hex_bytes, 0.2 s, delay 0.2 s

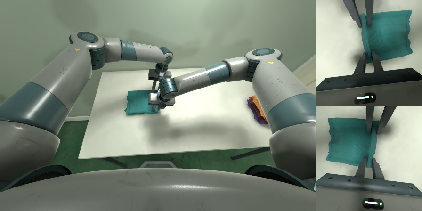R -14 616 372, -22 95 22, 98 21 6, 21. L -20 617 487, -20 96 -18, -97 -22 -5, 22. Base. Head 0 57. Camera 635, 0 84 54, 100 0 0

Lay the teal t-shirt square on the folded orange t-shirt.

7FA7EC80283280E808E038018177F77B78027F0E12800800800800800
